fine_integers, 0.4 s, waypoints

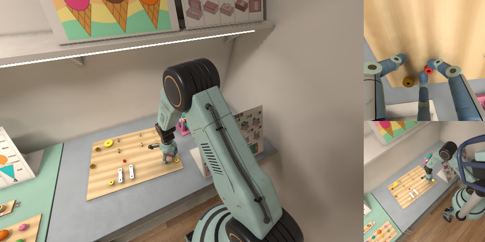R 447 79 26, 0 0 -100, 73 -68 0, 35, tips 0 -45 147, 15 6 150, -15 6 149. Base. Camera 41 177 754, 63 -28 -72, -40 -91 0
44665,7931,2645,28768,12561,-96,3521,0,-4489,14691,1471,632,14955,-1453,649,14938,0,0,0

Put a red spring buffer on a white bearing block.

44607,7913,8113,28773,12562,-96,2010,0,-4526,14701,830,612,14723,-818,503,14713,0,7,0
